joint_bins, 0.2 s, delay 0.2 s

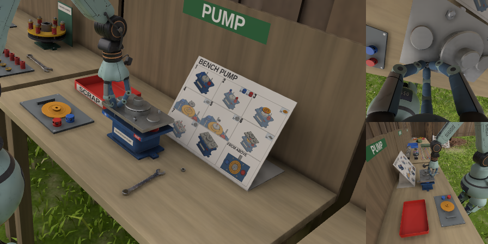R joints 2 10 122 -6 37 101, 399 -32 143, 7 -7 -100, -15 -99 6, 7, tips 0 -12 147, 9 8 146, -10 5 146. Torso joints 287. Base. Camera -324 -1022 758, 64 60 -48, 73 -68 12

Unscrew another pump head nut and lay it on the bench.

128 128 128 130 128 41 0 128 128 128 128 128 128 128 128 128 128 128 128 128
